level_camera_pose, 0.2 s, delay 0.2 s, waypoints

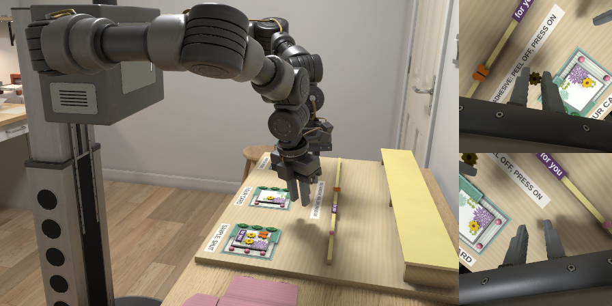R 168 403 922, 19 96 20, 65 2 -76, 24. L 212 400 1038, 3 97 -26, -99 0 -13, 18. Base. Camera 474, 0 30 95, 100 0 0
R542601480519596520565502424024 L553600510503597474401500487018 B500500500

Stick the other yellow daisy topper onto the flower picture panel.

R549601465515595528586502449024 L551600507504597474401500486009
